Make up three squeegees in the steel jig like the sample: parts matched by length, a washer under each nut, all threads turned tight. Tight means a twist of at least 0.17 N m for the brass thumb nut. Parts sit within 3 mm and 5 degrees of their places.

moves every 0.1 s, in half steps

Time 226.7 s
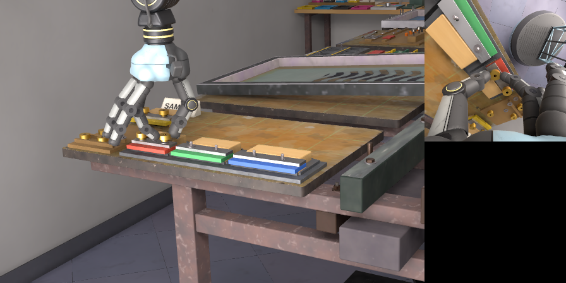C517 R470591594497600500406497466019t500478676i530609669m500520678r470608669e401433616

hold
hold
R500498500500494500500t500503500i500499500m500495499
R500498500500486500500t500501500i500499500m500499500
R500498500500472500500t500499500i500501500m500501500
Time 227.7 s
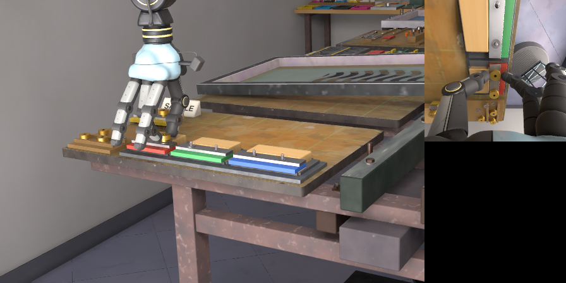C517 R470591594499600498451497413024t500475676i530609669m500523679r470608669e404427606

R500498500500394500500i500502498r500502499
R498498499500394500500t500499500i500509494r500509494
R498500499500394500500i500512491r500512492
R500500500500392500500i500511491r500512491
R500498500502394501500r500508494
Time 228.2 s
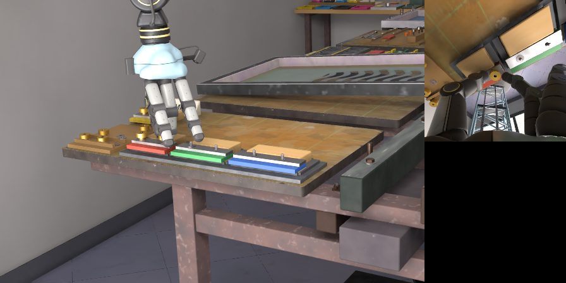C517 R470591594502600498547497412028t500473676i530618663m500524678r470619662e409422593

R500498500502396501500i500503497r500505496
R501500498500398500500i500503498
R500500500500398500500r500501499e516494465
R498500499500398500500i500505496
R500500500500398500500i500506495
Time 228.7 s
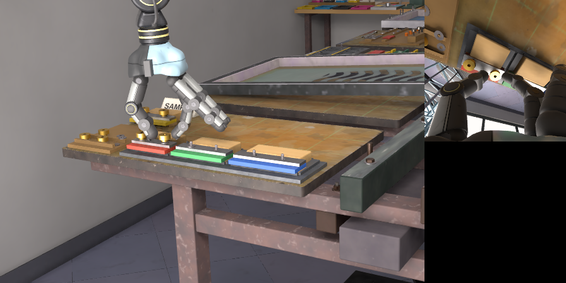C517 R470591594503600500599497489028t500473676i530620661m500524678r470623658e414420582

R501500498500398500500r500502498
R501500498500400500500
R498500499502400501500i500502498
R498500499502398501500
R501500498500398500500i500502498
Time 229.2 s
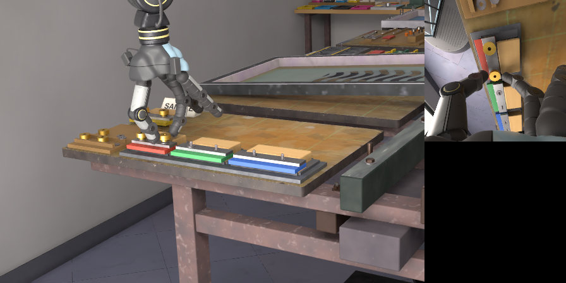C517 R470591594502600502566497575028t500473676i530623659m500524678r470623659e420419570

R500500500500398500500i500503497
R500500500500398500500
R501500498500396500500
R501500498502394501500
R500500500502394501500
